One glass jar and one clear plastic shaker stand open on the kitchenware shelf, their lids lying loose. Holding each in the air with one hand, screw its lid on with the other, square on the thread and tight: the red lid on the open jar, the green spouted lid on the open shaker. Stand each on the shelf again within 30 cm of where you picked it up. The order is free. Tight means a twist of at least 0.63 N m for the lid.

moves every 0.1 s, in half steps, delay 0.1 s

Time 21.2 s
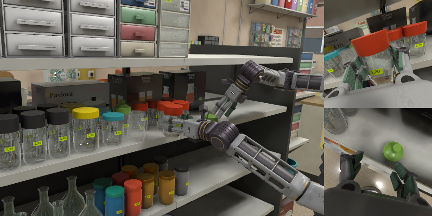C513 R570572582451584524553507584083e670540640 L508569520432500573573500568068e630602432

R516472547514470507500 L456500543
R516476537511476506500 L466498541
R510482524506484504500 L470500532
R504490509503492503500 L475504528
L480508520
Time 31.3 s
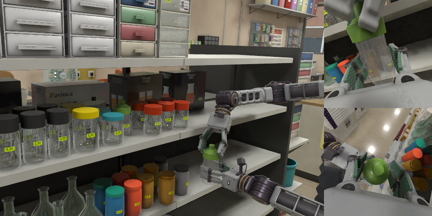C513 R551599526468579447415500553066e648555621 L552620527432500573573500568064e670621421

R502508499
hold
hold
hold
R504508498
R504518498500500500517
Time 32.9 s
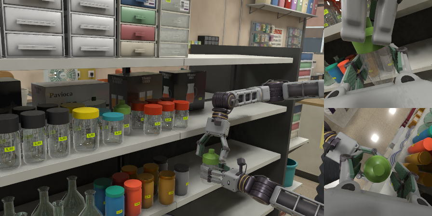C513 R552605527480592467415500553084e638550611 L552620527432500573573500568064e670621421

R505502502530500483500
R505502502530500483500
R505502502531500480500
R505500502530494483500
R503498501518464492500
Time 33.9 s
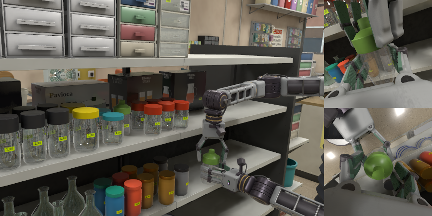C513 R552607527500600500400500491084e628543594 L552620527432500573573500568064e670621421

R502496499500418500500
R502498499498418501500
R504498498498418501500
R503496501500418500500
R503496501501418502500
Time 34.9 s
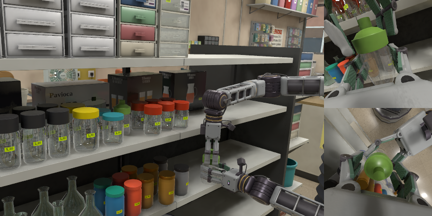C513 R552607527500600500483500401084e628543594 L552620527432500573573500568064e670621421

R504496500500500500471
hold
hold
hold
hold
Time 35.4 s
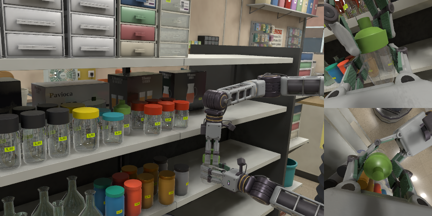C513 R552607527500600500483500401066e628543594 L552620527432500573573500568064e670621421

hold
hold
hold
R503498501500536500500
R503498501500570500500
R503498501500580500500
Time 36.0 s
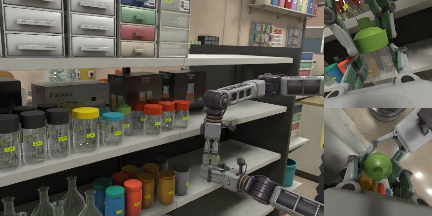C513 R552607527500600500465500406066e628543594 L552620527432501573573500568064e671621421

R503498501502582499500
R503498501502582499500
R503498501500582500500
R503498503500582500500
R503498503502582499500
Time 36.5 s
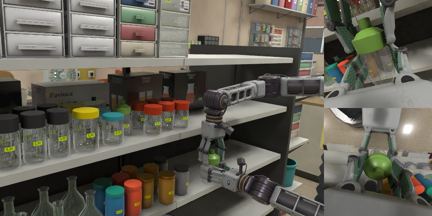C513 R552607527500600499407499463066e628544594 L552620527432500573573501568064e671621421

R503498503502582499500
R503498501502582499500e497498493
R503498501501584497500
R503498503501584497500
R505498502502582499500
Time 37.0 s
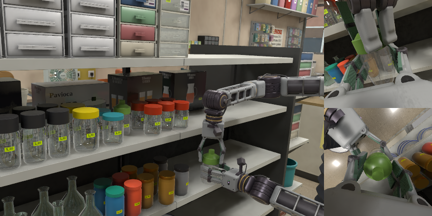C513 R552607527500600499405500532066e628544594 L552620527432501573573500568064e671621421

R505498502502582499500
R505498502501582497500
R503498503501582497500
R503498501501582497500
R504498500501582497500
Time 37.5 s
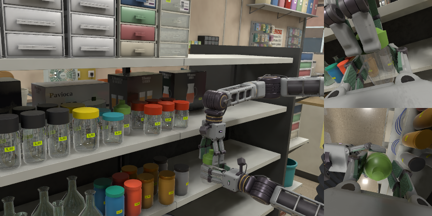C513 R552607527499600500454500589065e628544594 L552620527432501573573500568064e671621421

R505498502501582497500
R505498502501582497500
R504496500501584497500
R504496500501582497500
R504498500501582497500
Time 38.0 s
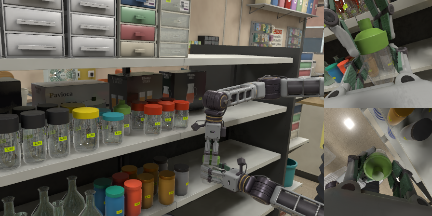C513 R552607527499600500536500593066e628545594 L552620527432501573573500568064e671621421

R504498500499582498500
R504498500499582498500
R504496500501582497500 L502494499
R504498500501582497500
R504498500499582498500
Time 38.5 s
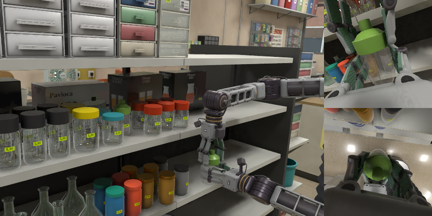C513 R552607527500600500591500541066e628546594 L552620527432501573573500568064e671621421

R504498500499582498500
R504496500499580498500
R504498500500578500500e495498493
R504498500500564500500
R502496499499534498500
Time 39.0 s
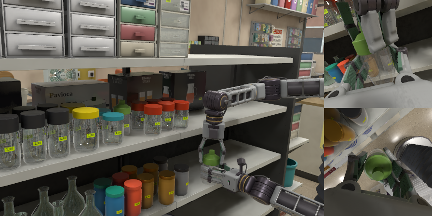C513 R553607528500600500597500476066e628546594 L553620527435501576576500565065e667620416

R497498499500522500500
hold
hold
R502498504501514502520
hold
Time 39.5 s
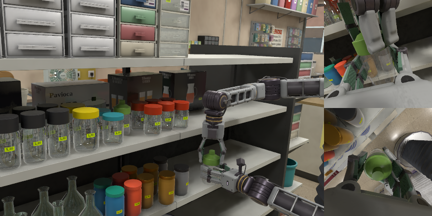C513 R553607527500600499596499473067e628547594 L552620526436501577577500564064e664618413

hold
hold
R502484499
R502458499
R506434504
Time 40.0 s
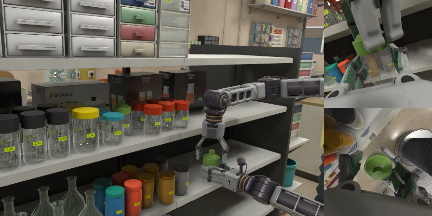C513 R552606528500600500594500467086e628546594 L552620527432500573573500568064e671622421

R521426517
R539434535 L496488495
R558456553 L477472486
R569476564 L455454476
R575484568 L437444471
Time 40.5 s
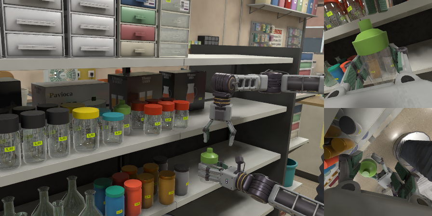C513 R562591536499600500594501467086e633540604 L548616524432500573573500568064e669621421

R575484568 L428438466
R574484566 L426436465
R568486560 L426436465
R556488548 L429434463
R538492532 L430434460
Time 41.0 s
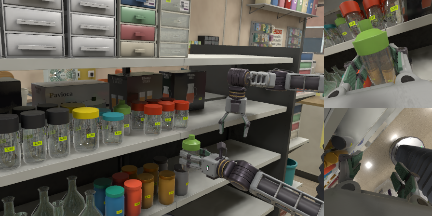C513 R581587555499600499594501467086e651539627 L526598514432500573573500568064e652615420

R519496514 L432434458
L431434456
L430436460
L428436466
L423436474500498500500
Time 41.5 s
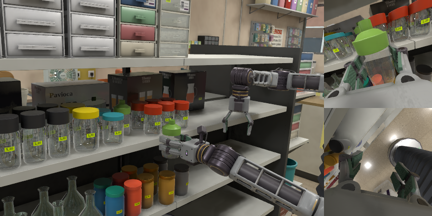C513 R583587556500600500594500467086e653539629 L507581504432500573573500568064e635605419

L423442488
L424452505
L430464519
L445480535
L459494542
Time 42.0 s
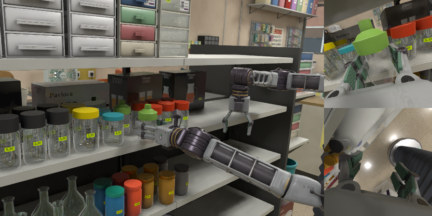C513 R583587556500600500594500467086e653539629 L488570505432500573573500568064e622593426

L467500540
L472500536
L477504532
L484508524
L495512513
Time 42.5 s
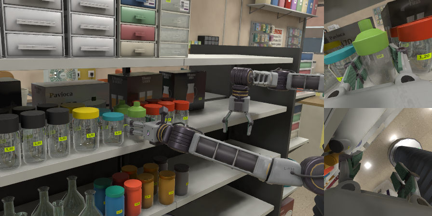C513 R583587557500600500594500467086e653539629 L478571515432500573573500568064e613583441

L502512504
hold
hold
hold
L504500498500500500510
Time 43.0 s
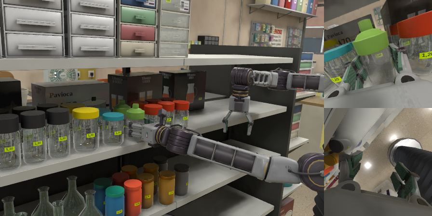C513 R583587557500600500594500467086e653539629 L477573516431500573573500569064e613582442

L504500498500500500507
hold
hold
R504496498 L507494495
L517494484
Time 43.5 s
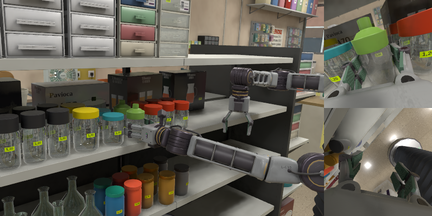C513 R583587557500600500594500467086e653539629 L477574516432500573573500568072e614583442

L528496470e514524477
L538496457e523534464
L545494448e528538453
L553494442e532540443
L560494437e538540438
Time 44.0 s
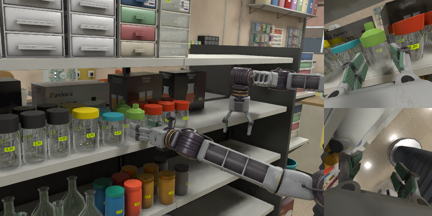C513 R584587557500600500594500467086e653539629 L486574506431500573573500569072e619591432

L555494446500502500500
L541496458
L523496477
L509496492
hold
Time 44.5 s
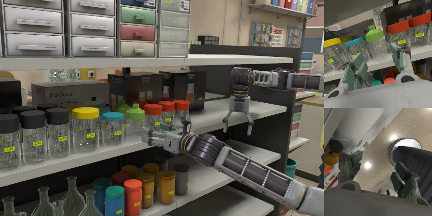C513 R584587556500600500594500467086e653539629 L496573496432500573573500568072e628599418

hold
hold
hold
hold
hold
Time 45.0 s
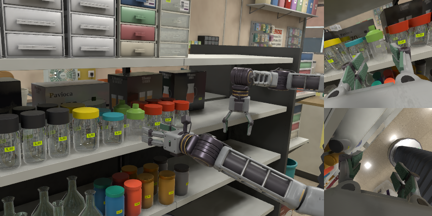C513 R584587556500600500594500467086e653539629 L496573496432500573573500568072e628599418

hold
hold
hold
hold
hold
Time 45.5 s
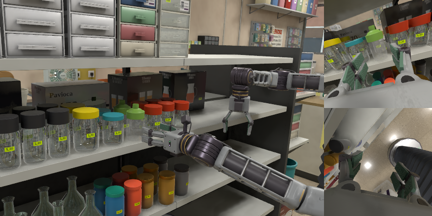C513 R583587557500600500594500467086e653539629 L496573496432500573573500568072e628599418

done
